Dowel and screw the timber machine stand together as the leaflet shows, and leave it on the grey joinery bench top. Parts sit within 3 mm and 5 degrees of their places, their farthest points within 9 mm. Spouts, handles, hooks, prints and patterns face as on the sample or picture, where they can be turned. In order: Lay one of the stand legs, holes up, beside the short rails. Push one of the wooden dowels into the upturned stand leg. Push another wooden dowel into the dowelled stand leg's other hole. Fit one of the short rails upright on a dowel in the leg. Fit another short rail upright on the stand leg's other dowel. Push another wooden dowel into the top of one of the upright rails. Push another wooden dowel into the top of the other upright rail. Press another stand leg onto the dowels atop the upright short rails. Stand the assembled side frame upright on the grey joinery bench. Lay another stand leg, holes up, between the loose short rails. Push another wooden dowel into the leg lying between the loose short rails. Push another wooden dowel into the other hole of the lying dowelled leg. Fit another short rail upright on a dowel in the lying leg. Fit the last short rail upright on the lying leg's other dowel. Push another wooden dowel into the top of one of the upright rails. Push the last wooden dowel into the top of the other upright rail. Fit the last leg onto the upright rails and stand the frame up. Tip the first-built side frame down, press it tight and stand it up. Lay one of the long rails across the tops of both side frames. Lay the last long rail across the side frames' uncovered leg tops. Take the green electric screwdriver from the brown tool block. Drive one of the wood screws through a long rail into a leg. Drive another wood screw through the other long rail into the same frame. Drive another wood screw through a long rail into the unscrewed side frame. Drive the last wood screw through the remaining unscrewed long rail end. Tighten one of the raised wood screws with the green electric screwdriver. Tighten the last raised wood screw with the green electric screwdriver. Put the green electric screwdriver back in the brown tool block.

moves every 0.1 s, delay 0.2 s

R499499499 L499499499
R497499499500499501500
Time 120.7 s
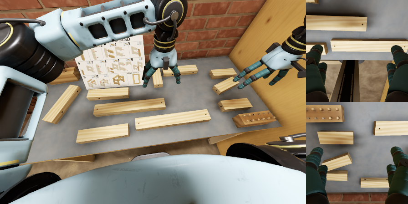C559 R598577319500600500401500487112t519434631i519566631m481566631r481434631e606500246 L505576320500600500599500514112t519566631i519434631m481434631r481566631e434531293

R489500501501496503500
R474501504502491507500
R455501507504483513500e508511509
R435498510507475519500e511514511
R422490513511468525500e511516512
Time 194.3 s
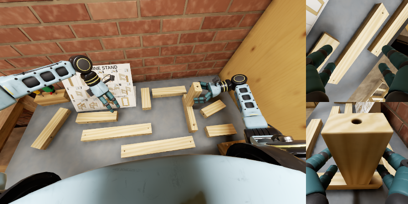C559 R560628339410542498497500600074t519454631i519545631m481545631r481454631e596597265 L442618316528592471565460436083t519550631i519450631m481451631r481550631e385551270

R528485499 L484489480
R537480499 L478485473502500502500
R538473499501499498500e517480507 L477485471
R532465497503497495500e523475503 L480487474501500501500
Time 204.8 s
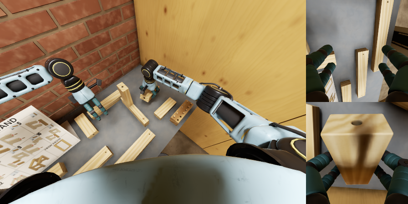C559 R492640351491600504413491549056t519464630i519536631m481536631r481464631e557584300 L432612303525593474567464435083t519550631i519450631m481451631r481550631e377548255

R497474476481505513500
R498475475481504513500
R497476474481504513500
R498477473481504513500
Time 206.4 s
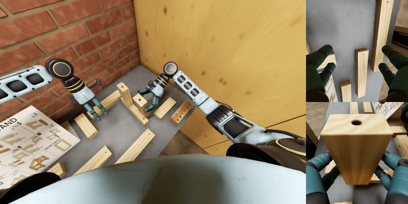C559 R484618312435548441432498573056t519464630i519536631m481536631r481464631e567600284 L432612304525593474567464435083t519550631i519450631m481451631r481550631e376548255

hold
R501500499
R501499499500500500500
R501500499
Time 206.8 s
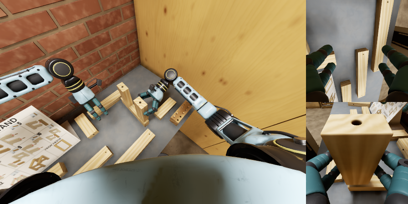C559 R484621311433543439433500574056t519464630i519536631m481536631r481464631e567601283 L432612304525593474567464435083t519550631i519450631m481451631r481550631e376548255

R501502499
R501505500
R501506499
R501506499
R501506499
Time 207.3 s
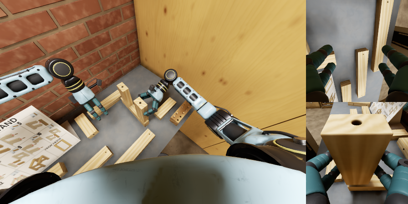C559 R484623311433543439433500574056t519464630i519536631m481536631r481464631e567601283 L432612304525593474567464435083t519550631i519450631m481451631r481550631e376548255

R501505499
R501503499
hold
hold
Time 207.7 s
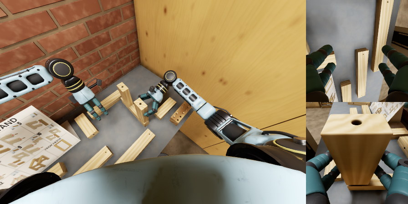C559 R484625311433543439433500574056t519464630i519536631m481536631r481464631e566601282 L432612304525593474567464435083t519550631i519450631m481451631r481550631e376548255

hold
R501503499
R501507499
R501510499
R501511499
R501512499
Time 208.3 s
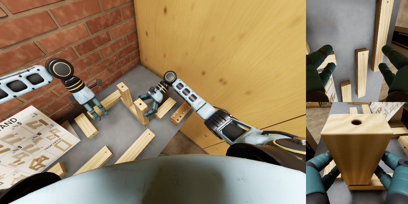C559 R484626311433543439433500574056t519464630i519536631m481536631r481464631e566602282 L432612304525593474567464435083t519550631i519450631m481451631r481550631e376548255

R501512499
hold
R501507499
hold
